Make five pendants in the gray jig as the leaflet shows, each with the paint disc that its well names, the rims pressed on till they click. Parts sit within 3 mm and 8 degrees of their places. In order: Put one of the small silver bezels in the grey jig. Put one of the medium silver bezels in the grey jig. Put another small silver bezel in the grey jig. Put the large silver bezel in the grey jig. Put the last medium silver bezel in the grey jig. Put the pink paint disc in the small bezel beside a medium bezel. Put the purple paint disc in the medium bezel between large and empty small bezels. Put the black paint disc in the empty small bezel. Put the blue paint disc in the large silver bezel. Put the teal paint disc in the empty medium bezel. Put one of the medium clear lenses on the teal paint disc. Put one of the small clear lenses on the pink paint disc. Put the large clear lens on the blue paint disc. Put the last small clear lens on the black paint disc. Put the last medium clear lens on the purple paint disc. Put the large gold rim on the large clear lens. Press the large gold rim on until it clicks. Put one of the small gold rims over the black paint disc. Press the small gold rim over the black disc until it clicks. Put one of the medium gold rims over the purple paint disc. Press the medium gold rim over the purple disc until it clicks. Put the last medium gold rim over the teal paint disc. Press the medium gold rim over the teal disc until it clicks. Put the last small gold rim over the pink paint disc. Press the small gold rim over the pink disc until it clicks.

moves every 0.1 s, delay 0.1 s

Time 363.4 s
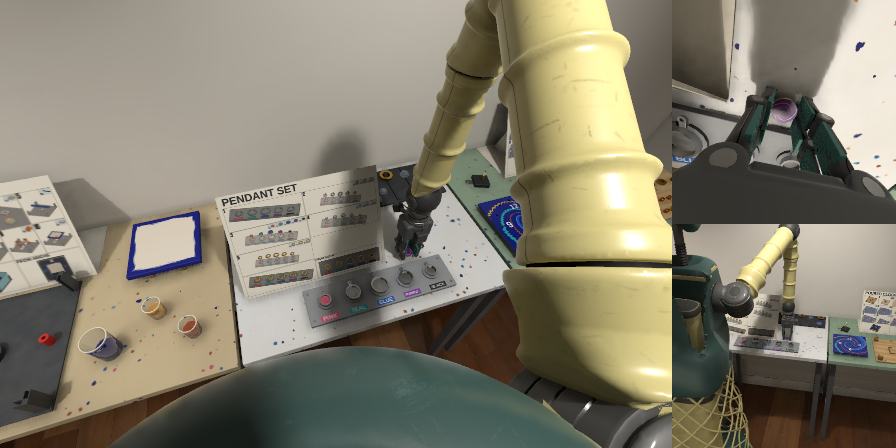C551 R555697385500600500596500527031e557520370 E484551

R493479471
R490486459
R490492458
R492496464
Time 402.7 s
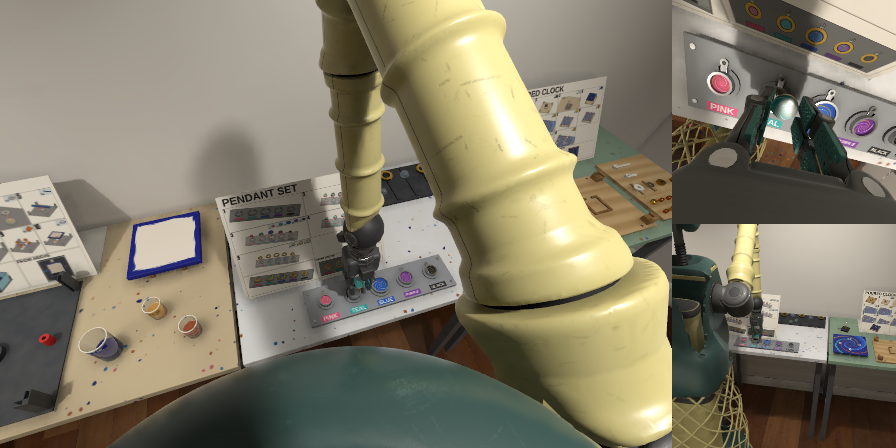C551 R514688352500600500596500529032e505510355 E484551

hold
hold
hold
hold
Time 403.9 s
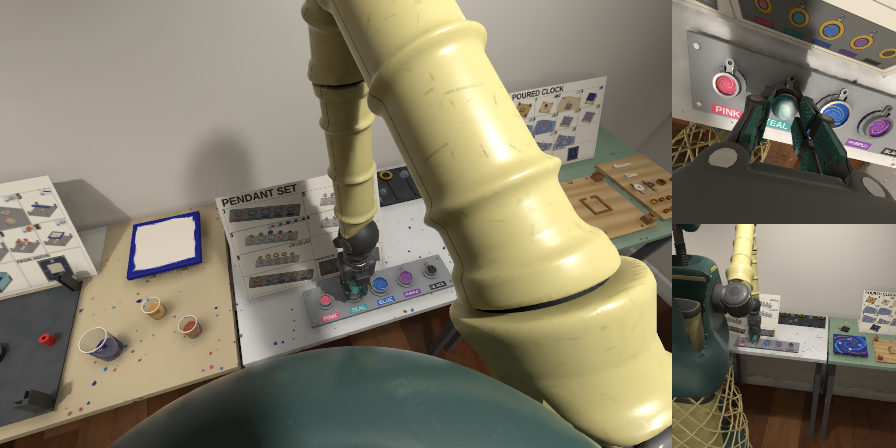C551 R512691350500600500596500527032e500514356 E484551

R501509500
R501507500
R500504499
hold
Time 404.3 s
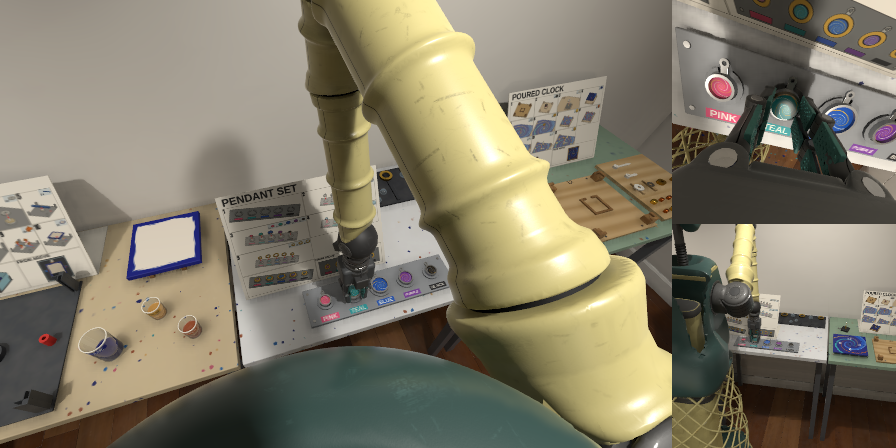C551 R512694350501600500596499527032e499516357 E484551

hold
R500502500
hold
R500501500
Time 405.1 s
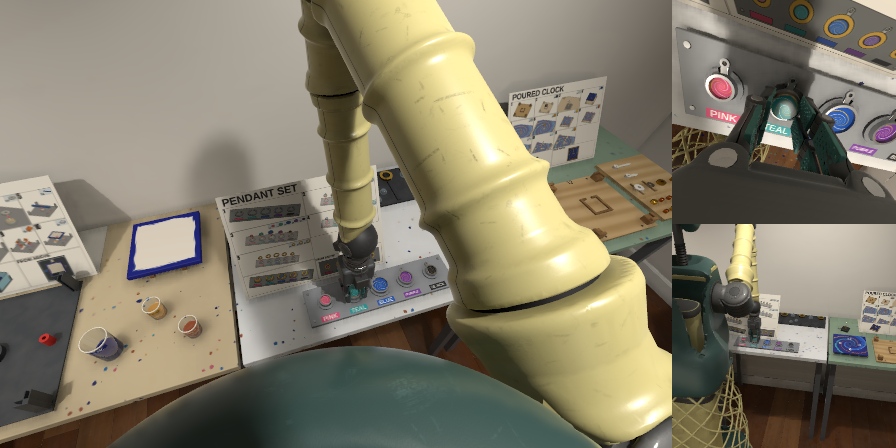C551 R512694350500600500596500527032e498517356 E484551

hold
hold
R500501500
R500500500
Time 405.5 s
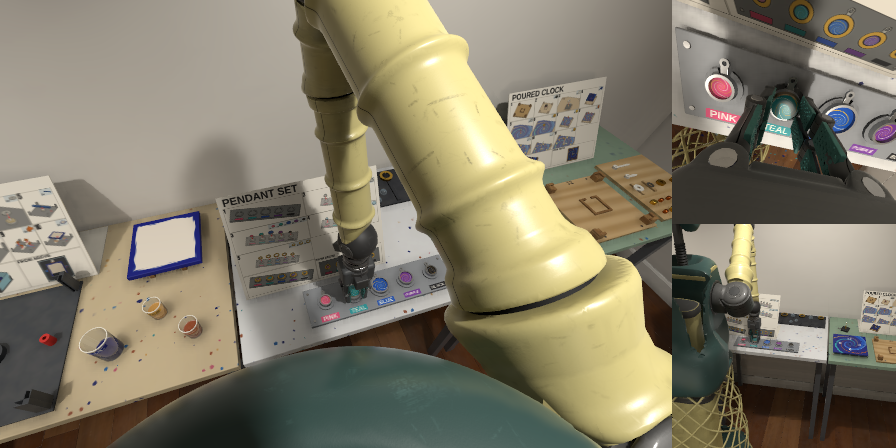C551 R512694350501600500596500527032e497517356 E484551

hold
R500502500
hold
R500502499
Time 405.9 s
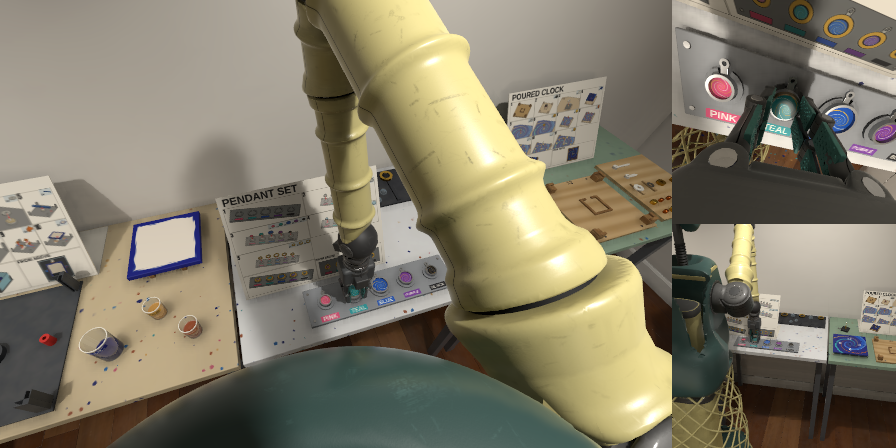C551 R512694351501600500596499527032e498517356 E484551

hold
hold
R500501500
R500500500
hold
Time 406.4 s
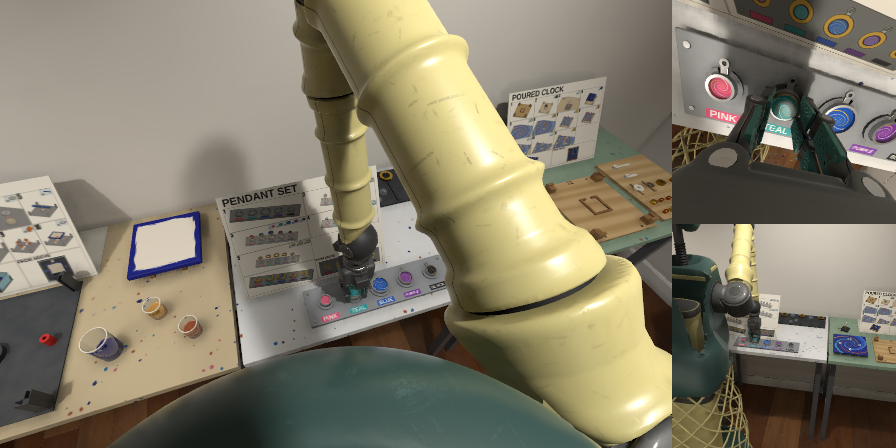C551 R512694350501600500596499527032e498517356 E484551

R499502500
R499502499
hold
R500502499500500500500
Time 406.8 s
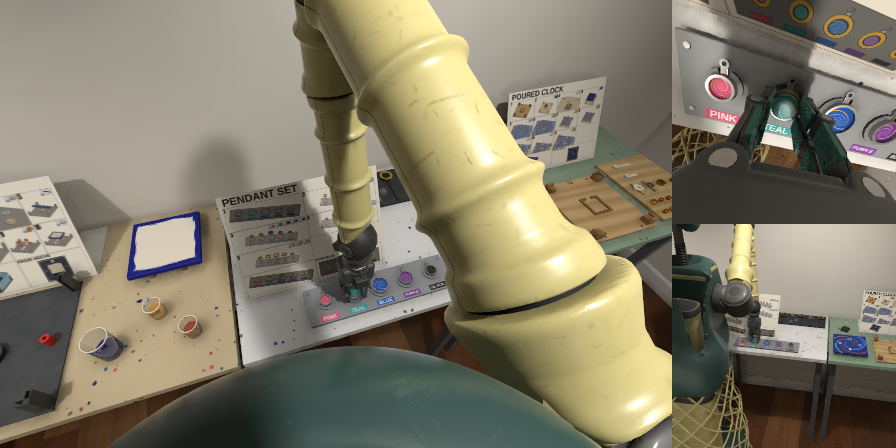C551 R512694350501600500596499527032e497517356 E484551

hold
R500502500
hold
R500500500500500500500
hold
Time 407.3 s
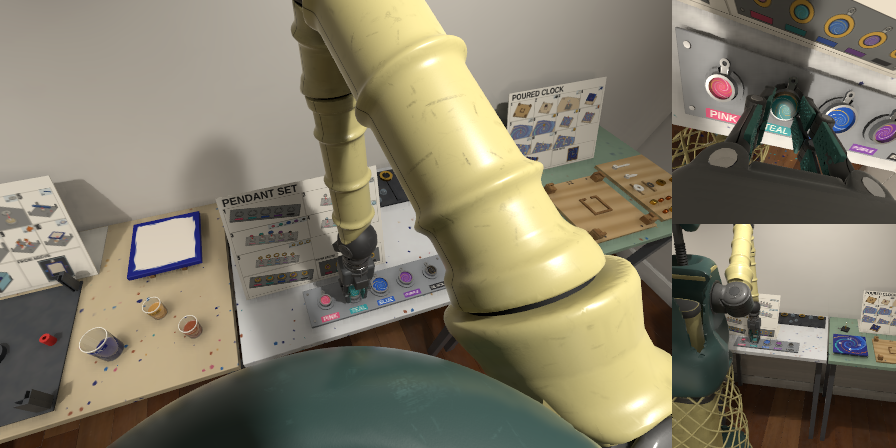C551 R512694350501600500596499527032e497517356 E484551

hold
hold
R500500500500500500510
R500500500500500500507
hold
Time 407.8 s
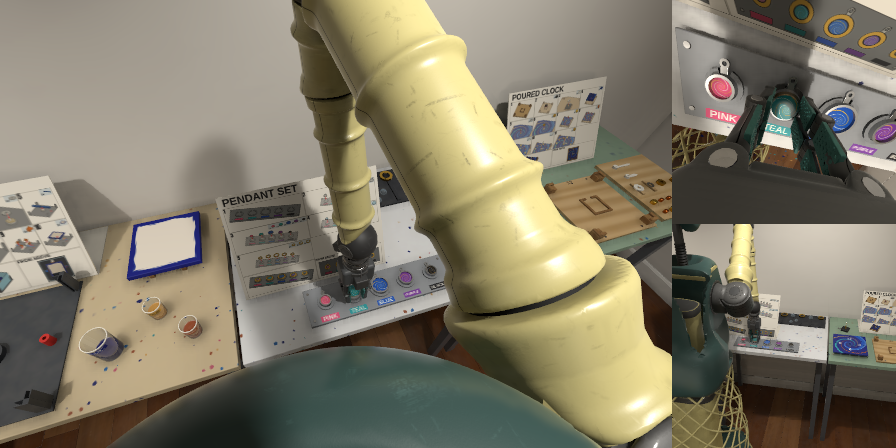C551 R512694350501600500596499527036e497517355 E484551

hold
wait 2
R500496499
R500490500
R503479502
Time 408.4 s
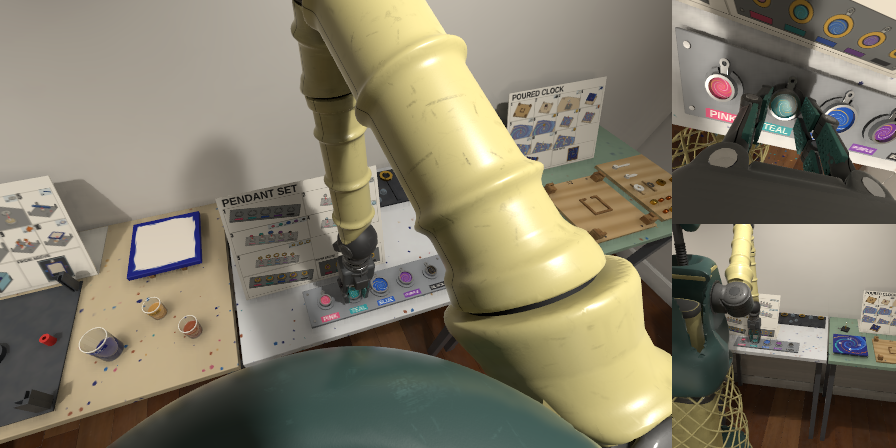C551 R512694350501600500596499527039e497516355 E484551

R509470506500500500518
R522468515
R533472523
R539477529
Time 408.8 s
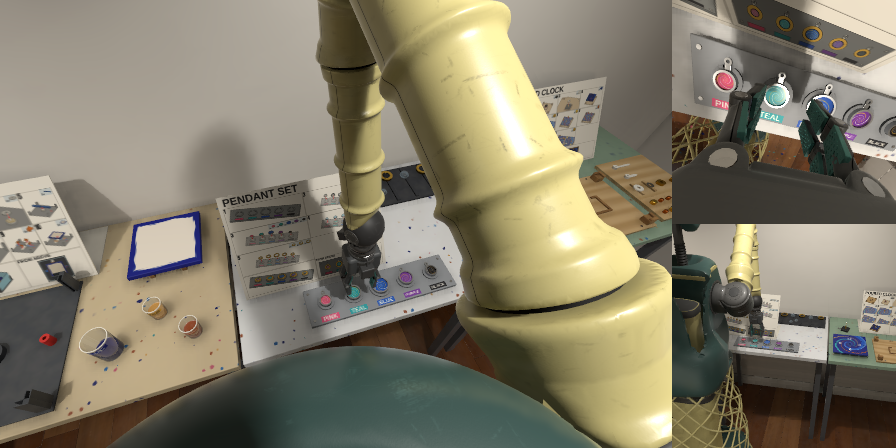C551 R518681355501600501596499527057e514502354 E484551

R541482531
R541485532
R539487532
R538489535
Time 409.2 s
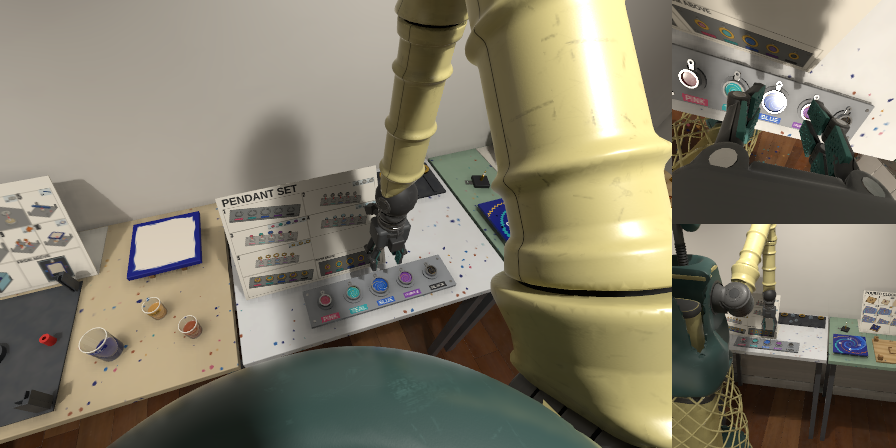C551 R536674368500600500596500527057e541495355 E484551

R537491538
R533494542500500500500
R526498546e551511504
R516503550e538518508
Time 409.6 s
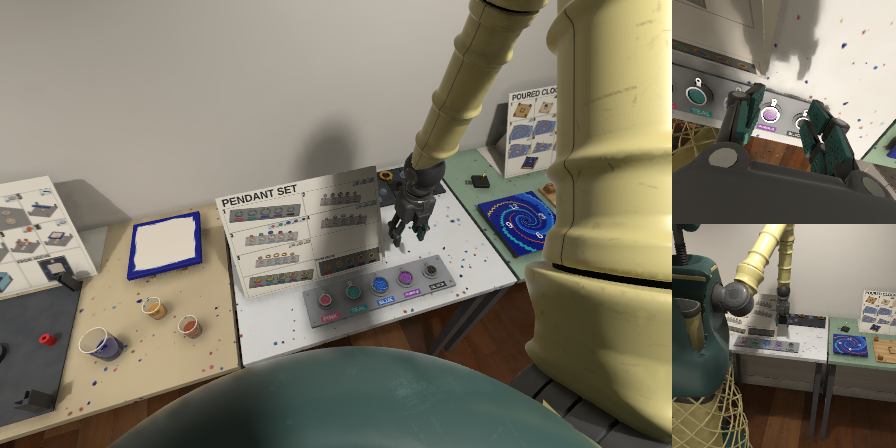C551 R550670382500600500596500527057e560495355 E484551

R506507552e524523512
R496510553
R489511552
R484511551
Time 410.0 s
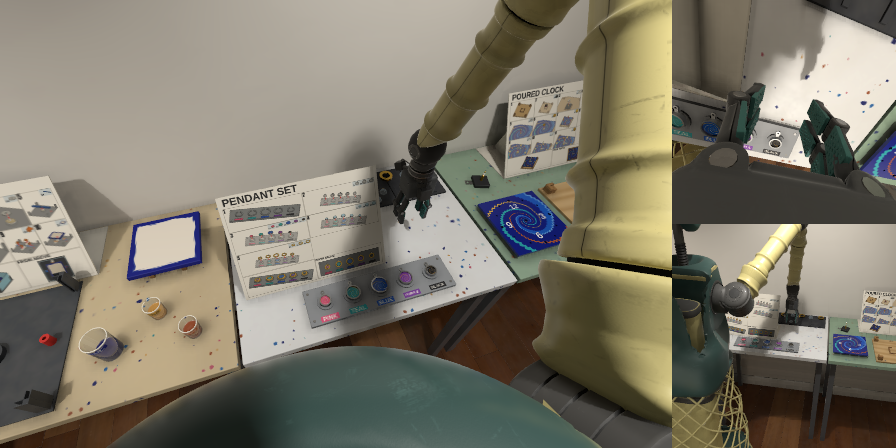C551 R554673404500600499596500527057e574505359 E484551

R481511550
R480511549
R479512549e492533517
R478512549
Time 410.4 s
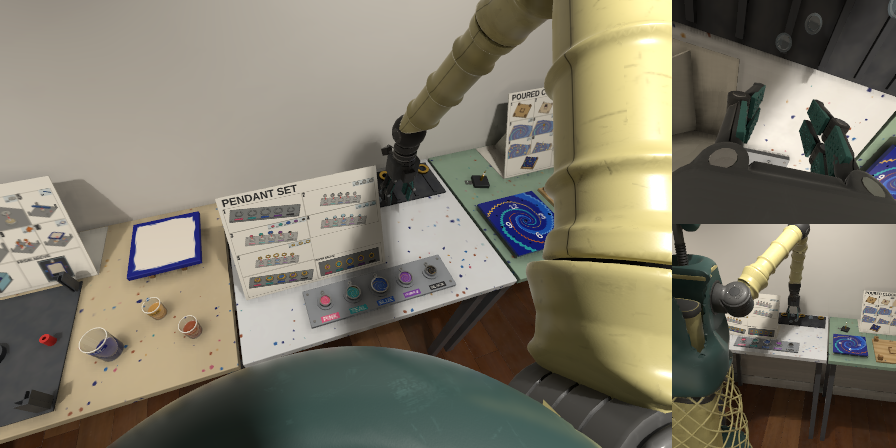C551 R548678426501600499596500527057e572518367 E484551

R478513548
R478515548
R478517546
R481516540
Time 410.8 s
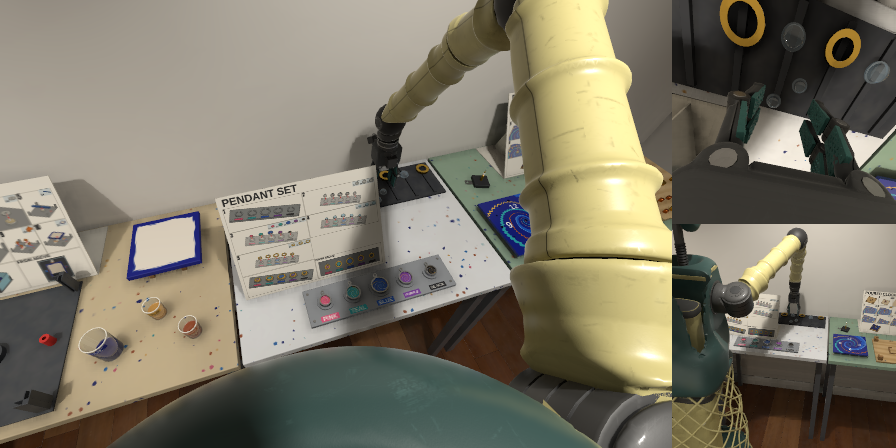C551 R539684447501600499596500527057e566534374 E484551

R484515533
R488512522
R492508513
R496503505
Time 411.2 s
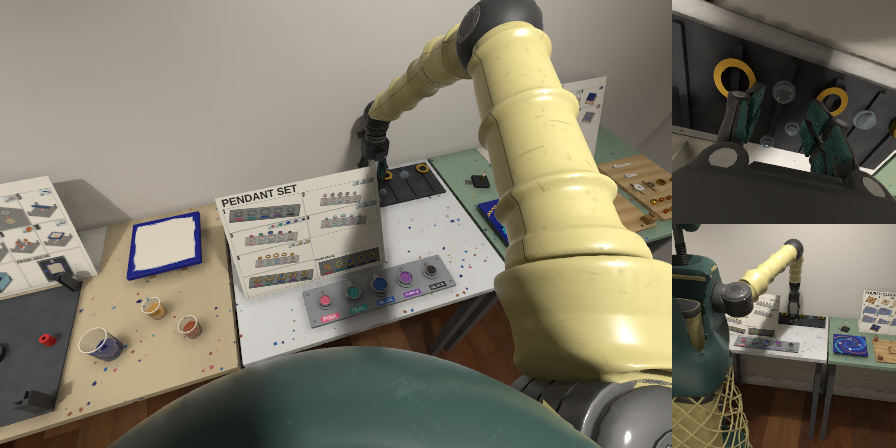C551 R533690461501600499596500527057e560549379 E484551

R498500501
hold
hold
hold
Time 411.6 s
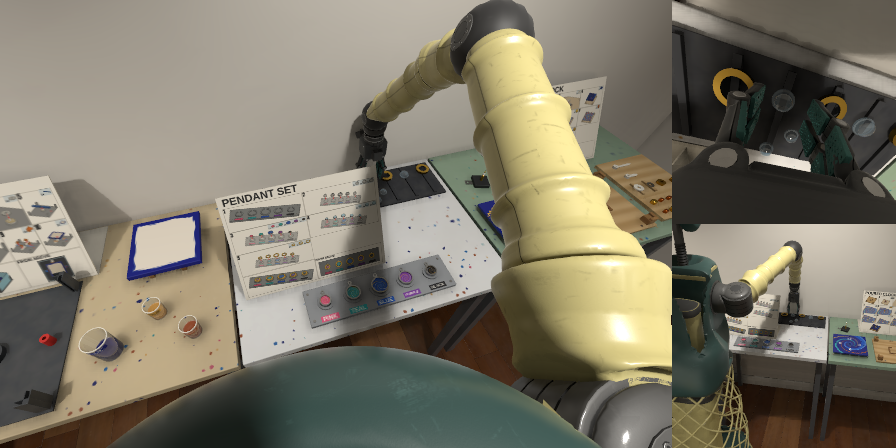C551 R533691463500600500596500527057e559551379 E484551

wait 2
R499501501500500500480
R498502503
R498505502
R499506500
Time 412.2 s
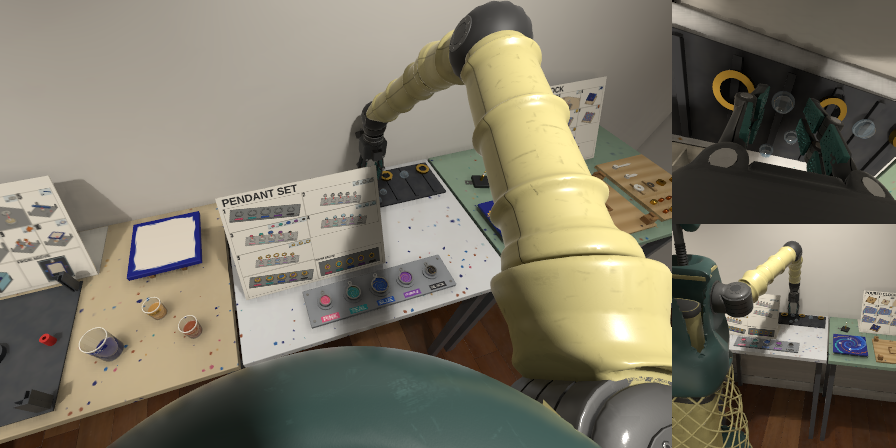C551 R532692464500600500596500527037e558552380 E484551

R499507499
R499506500
R499505500
R499504500
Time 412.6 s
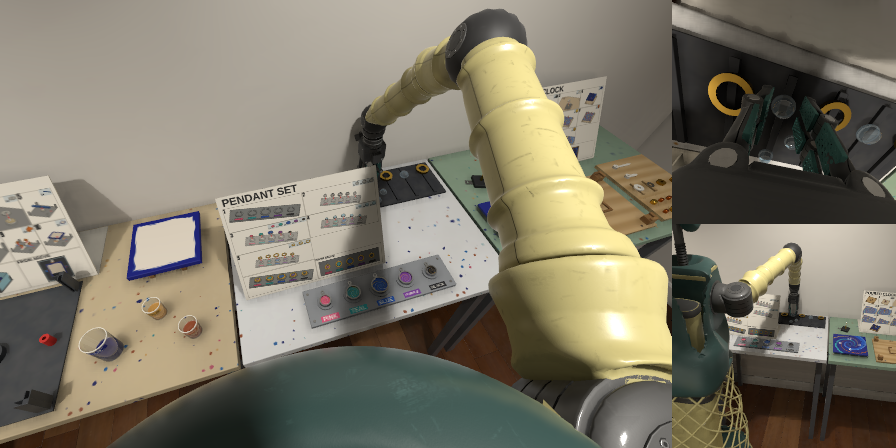C551 R532695464500600500596500527037e558554380 E484551

hold
R500501499
R500500499500500500483
hold
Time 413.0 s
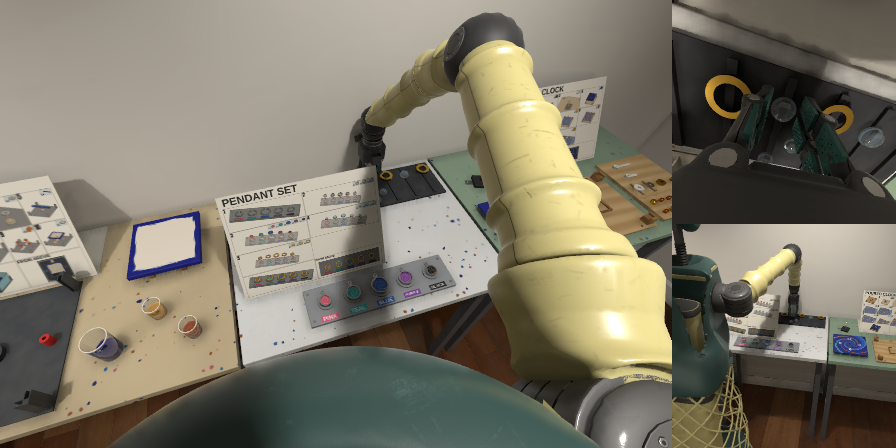C551 R532696464500600500596500527037e558555380 E484551

hold
hold
hold
R500499500500500500494
hold
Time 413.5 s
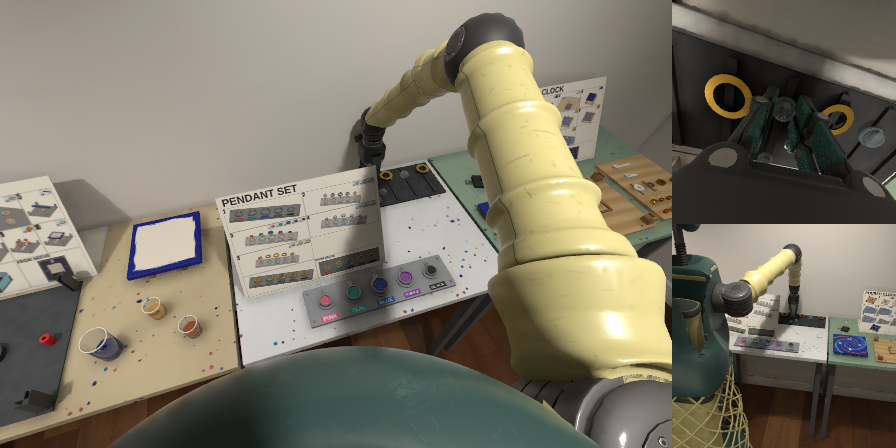C551 R532696464500600500596500527025e558555380 E484551

hold
hold
R499494499e504496499
R500486498
R502475494
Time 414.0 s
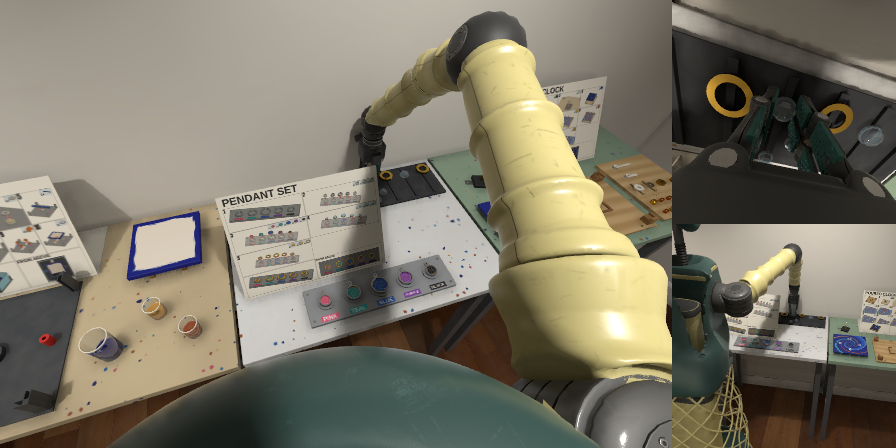C551 R532693463500600500596500527025e559553380 E484551

R506467486
R511467471
R516472457
R519478450
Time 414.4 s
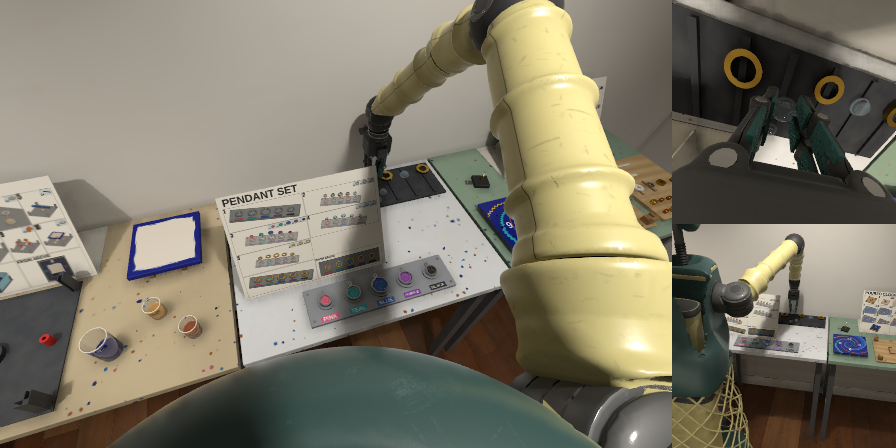C551 R535682455500600501596500527025e563540377 E484551

R519482448e519458482
R519486447e518463482
R520488446
R519490446
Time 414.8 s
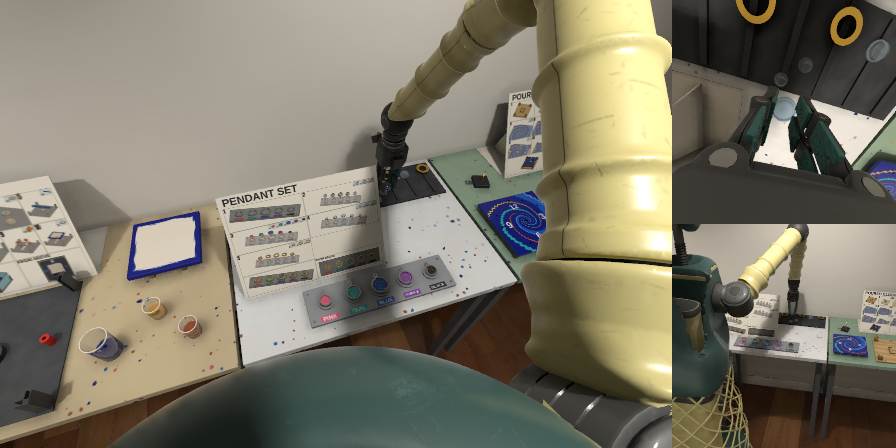C551 R543675433500600501596500527025e570521368 E484551

R518492446
R516495444
R513496443
R508497443
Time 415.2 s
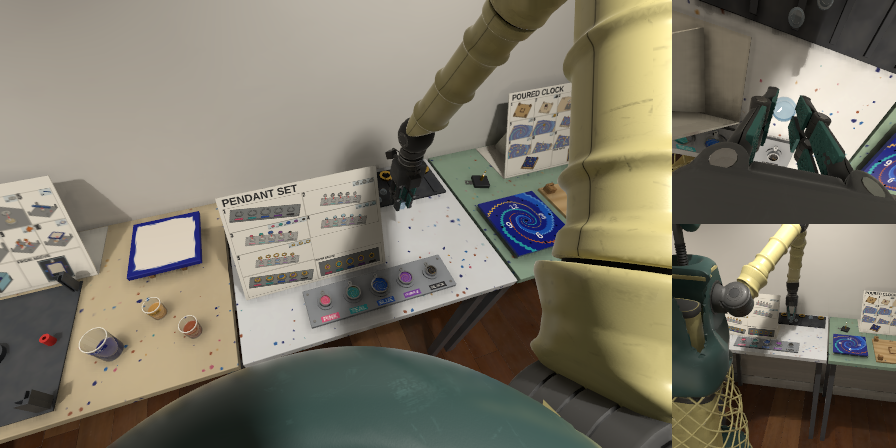C551 R551672406500600501596500527025e571504359 E484551

R503499443
R495502443
R486505446
R476509450
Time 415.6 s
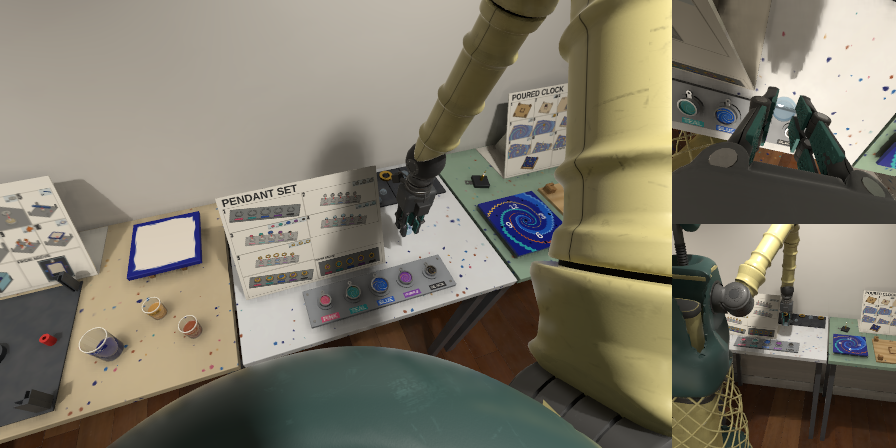C551 R550672385500600500596500527025e564498356 E484551

R467512456
R460515461
R457517465
R456518468
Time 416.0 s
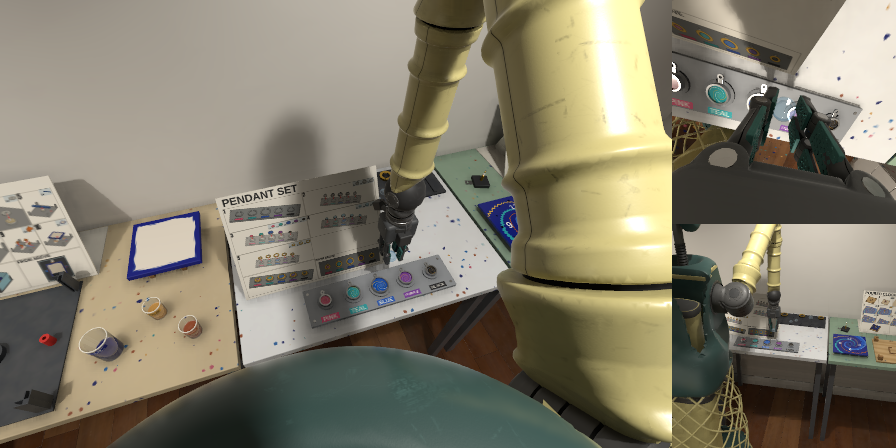C551 R535677367501600500596499527025e538498357 E484551

R456518471
R460517474
R465514479
R475510485
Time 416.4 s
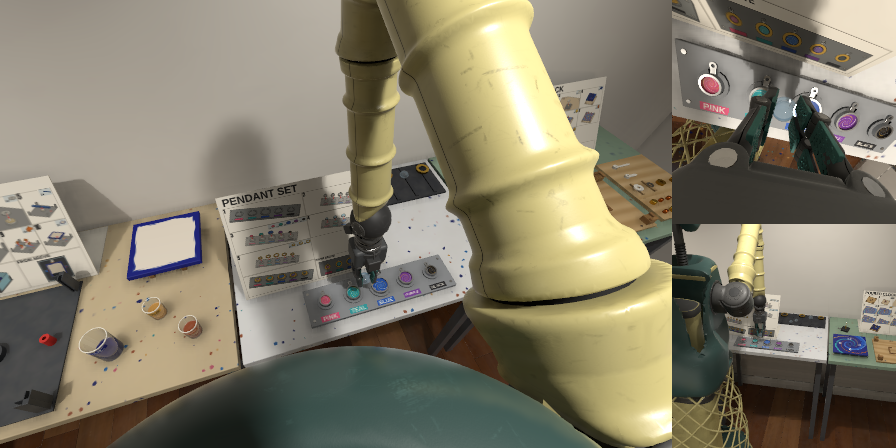C551 R515686354501600500596499527025e507507355 E484551

R486507490
R494503495
hold
hold
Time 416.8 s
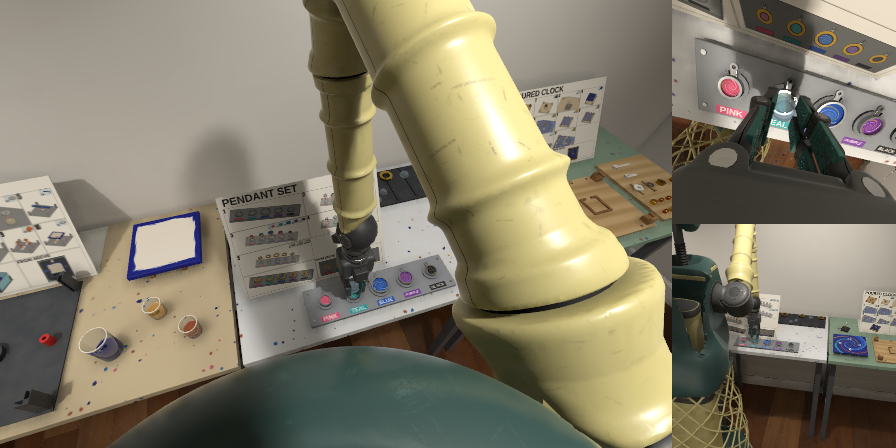C551 R511688352500600500596500527025e502509354 E484551

hold
R500500500
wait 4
R500504499
R501509499
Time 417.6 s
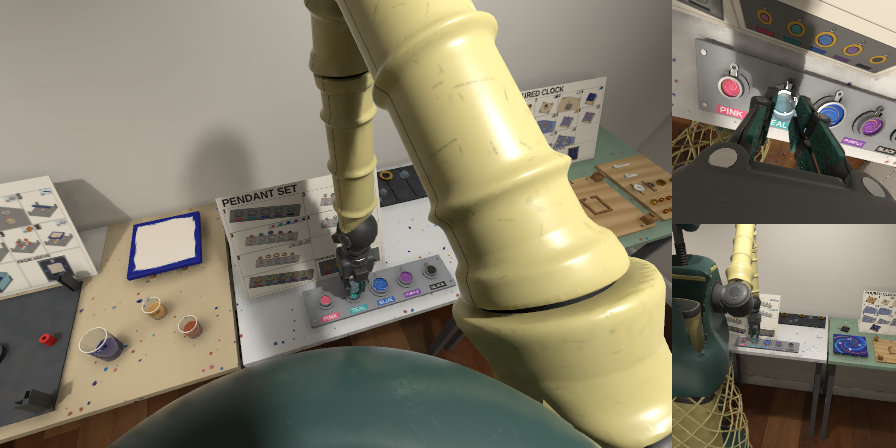C551 R511688352500600500596500527025e502509354 E484551

R501511499e490512503
R500511500e490512502
R499509499e493510502
R500506499
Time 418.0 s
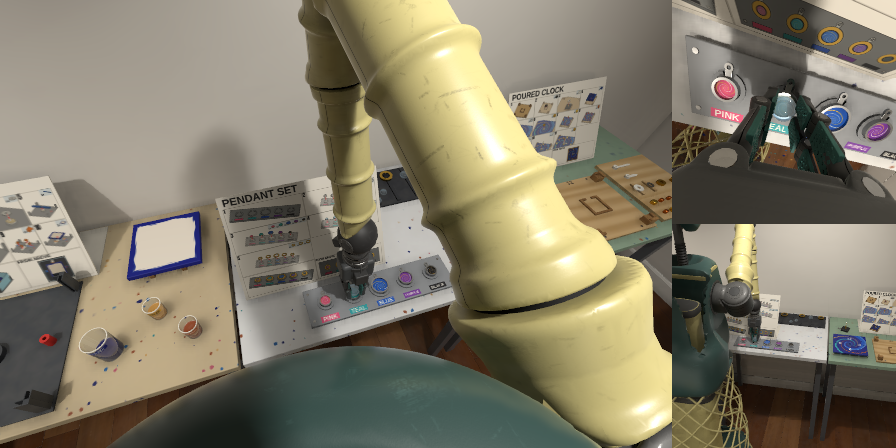C551 R511692352500600500596500527025e499514355 E484551

R500505500
R500505500
R500503500
hold
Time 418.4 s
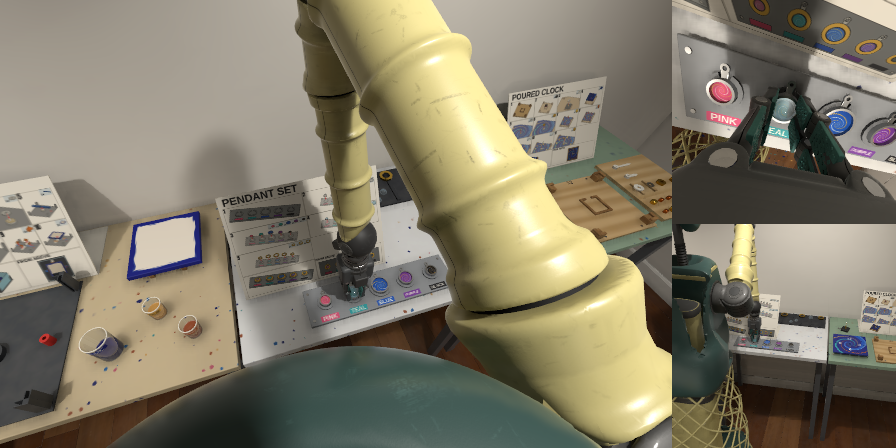C551 R511694352500600500596500527025e498516356 E484551

hold
R500501499
R500500499
R500501499
R500502500
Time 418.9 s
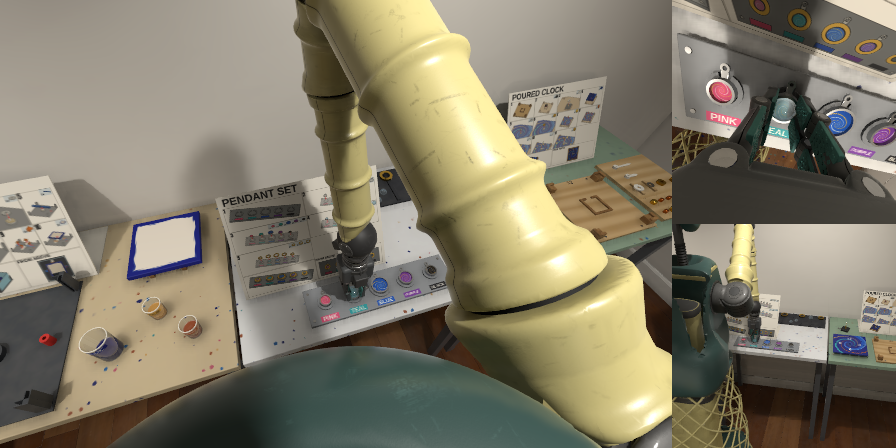C551 R511694351500600500596500527025e498516356 E484551

R500503500
hold
hold
R499501500
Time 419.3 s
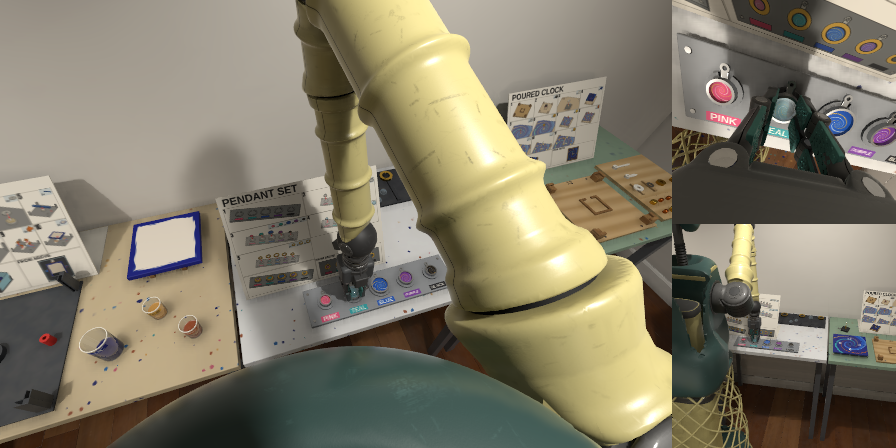C551 R511694352500600500596500527025e498517356 E484551

R499500500
R499501500
R499502500
hold
hold
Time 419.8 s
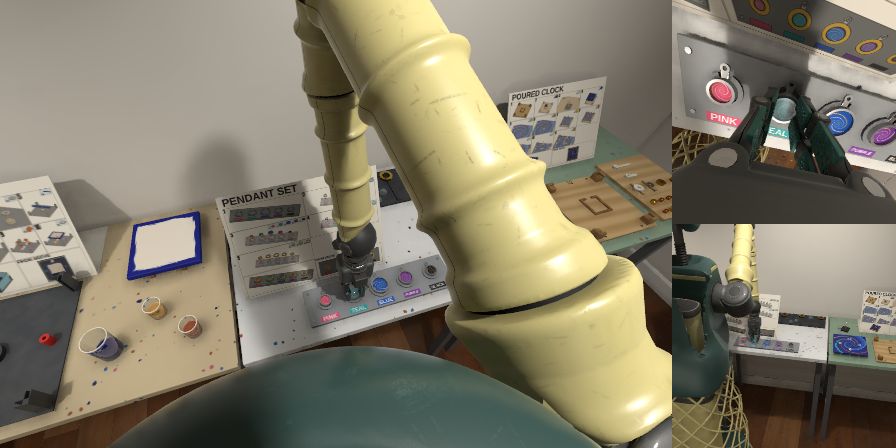C551 R511694352500600500596500527025e497517356 E484551

R500502500
hold
hold
R499501500
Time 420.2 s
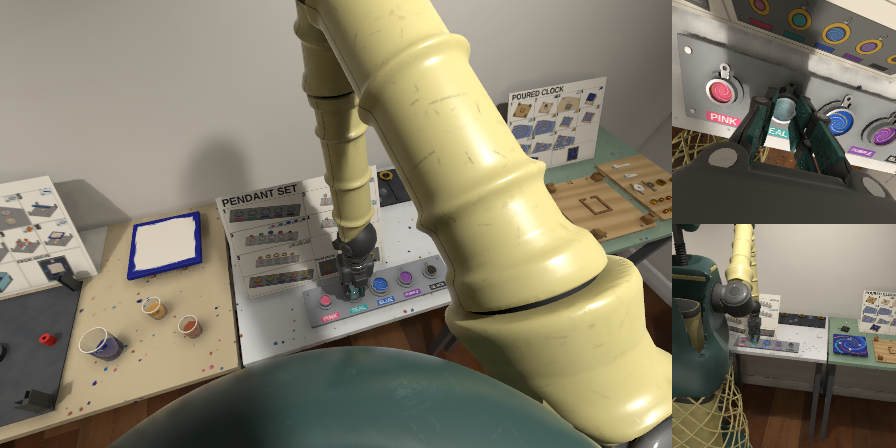C551 R511694351500600500596500527025e498517356 E484551

R499500500
R499501500
R499502500
hold
R500502500
hold
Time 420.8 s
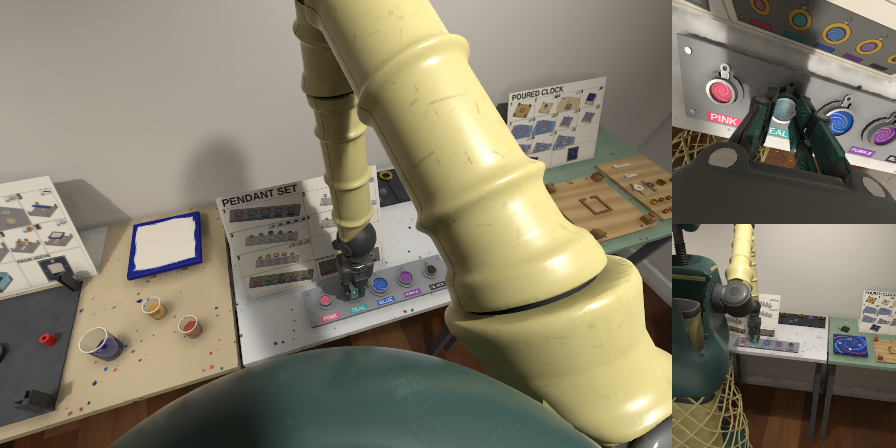C551 R511694352501600500596499527025e497517356 E484551

R500502500
hold
hold
hold
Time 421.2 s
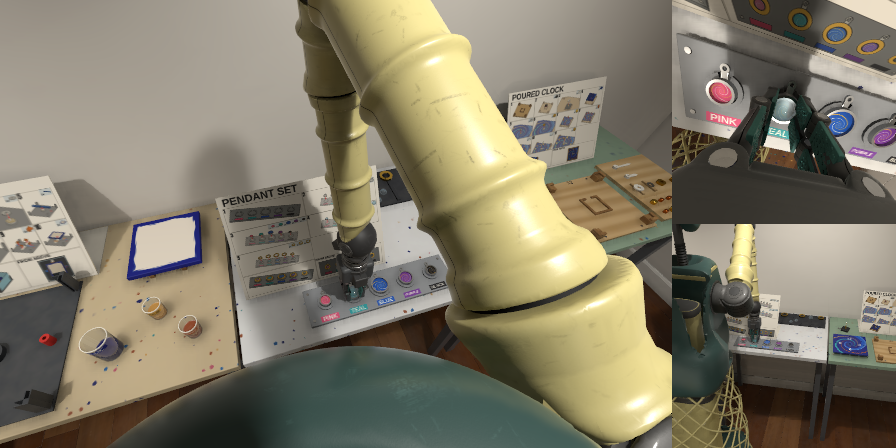C551 R511695352500600500596500527025e498517356 E484551

hold
hold
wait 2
R500501500500500500510
R500501500500500500509
